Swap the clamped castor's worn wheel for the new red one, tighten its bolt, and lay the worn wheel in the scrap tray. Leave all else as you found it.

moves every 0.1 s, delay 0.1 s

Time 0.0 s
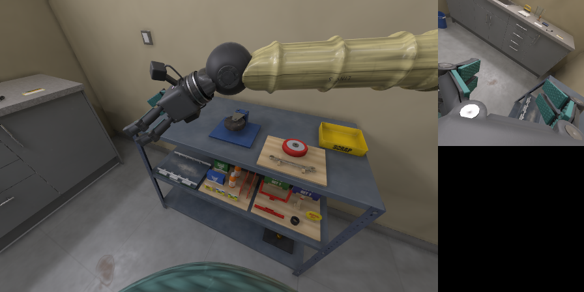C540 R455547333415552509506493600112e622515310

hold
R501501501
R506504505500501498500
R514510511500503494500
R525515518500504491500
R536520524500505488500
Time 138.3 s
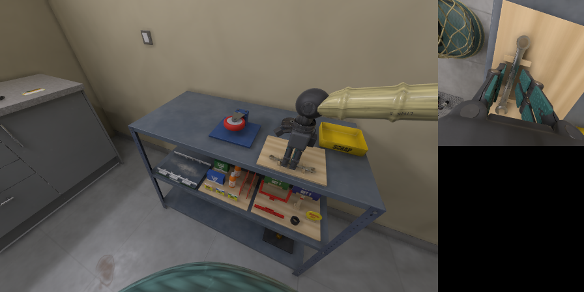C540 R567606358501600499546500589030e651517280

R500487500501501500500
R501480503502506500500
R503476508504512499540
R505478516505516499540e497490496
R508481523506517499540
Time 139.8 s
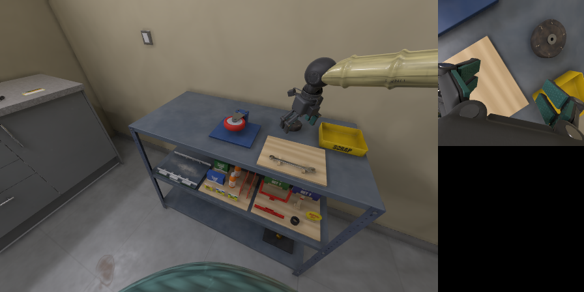C540 R583589398507597524597487523112e642509286

R513505535508517503500
R513506535508517503500
R513507533508516504500
R512508531508516504500
R510510527508516504500
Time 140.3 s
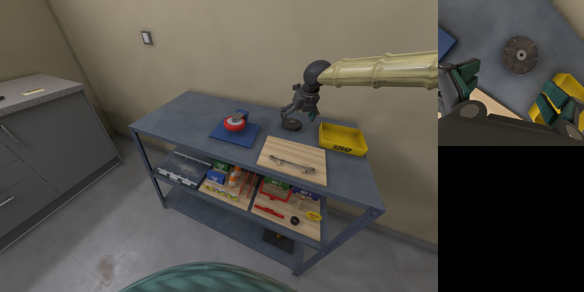C540 R591593417510593534599493489112e637512293

R508512523508514504500
R505511516506511503500
R503508508504507502500
R500504503
R499501500501501500500
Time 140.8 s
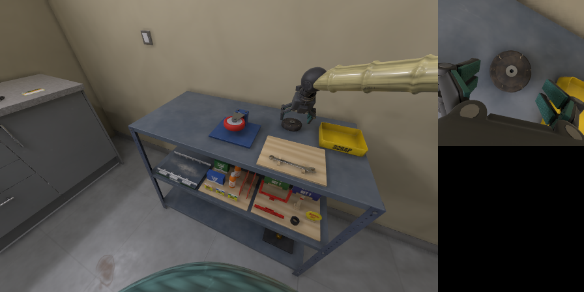C540 R593597424512591540596500472112e636514297

R499500500
hold
R500500500
R500504502
R501509504
R502515507
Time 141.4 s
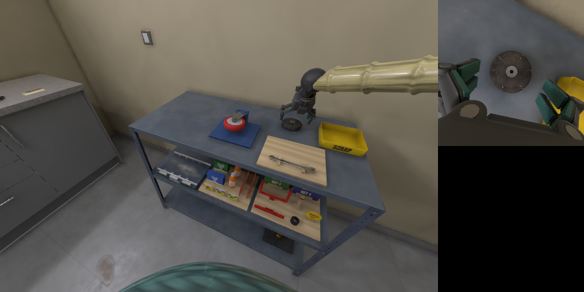C540 R593598425512591540596500471112e635515298

R503519509
R502520510
R502518508
R501513505
R501507503
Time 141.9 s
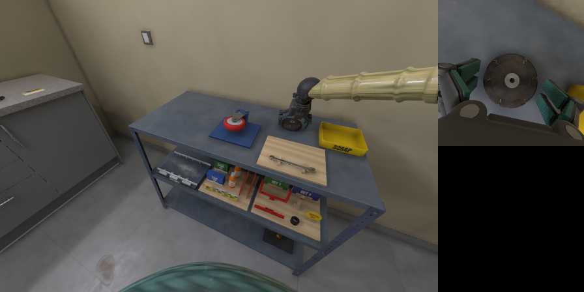C540 R595608430512591540596500471112e634520302

R500503502
hold
hold
R500500499500500500460
R500500500500500500460
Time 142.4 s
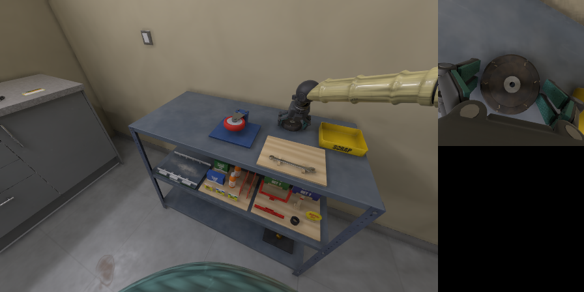C540 R595610430512591540596500471112e634521303

R500500500500500500460
R499500500500500500460
R500500500500500500490
R500500500500500500490
R500500500500500500490
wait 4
R500494500
R501487500
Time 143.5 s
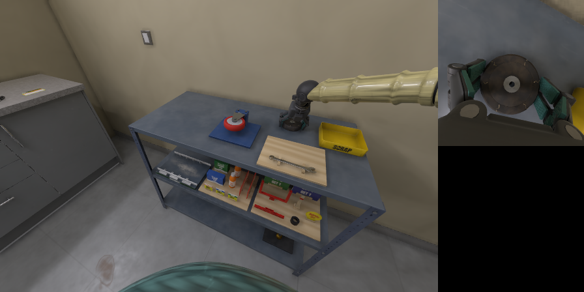C540 R595610430512591540596500471098e634521303

R505478496500501500500
R512473491500502500500
R522471484500503500500
R532474478500503500500
R538479473500503500500
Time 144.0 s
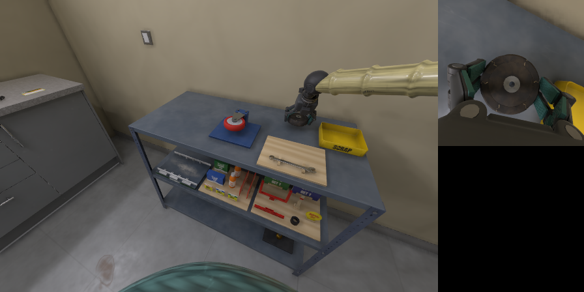C540 R603597425513591540595500468098e640515293

R542484471500504500500
R544489469499504500500
R545492469499503500500
R542496471500503500500
R538499473500503499500e521508469
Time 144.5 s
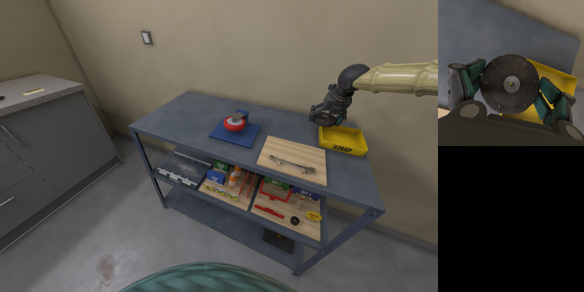C540 R626591409515591539593501462098e654515273

R531502478499503499500
R524504483499503500500
R514505490500502500500
R507505495
R502503498
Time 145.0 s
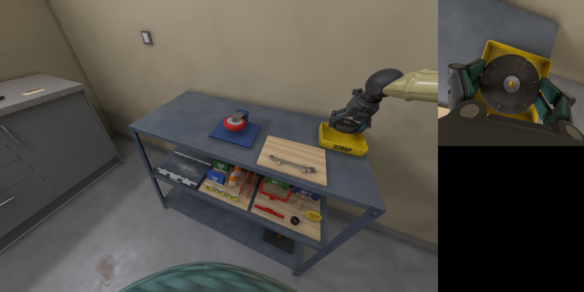C540 R639593400517591539591500459098e660518264

R500500499500501500500
hold
hold
R500504499
R501511498
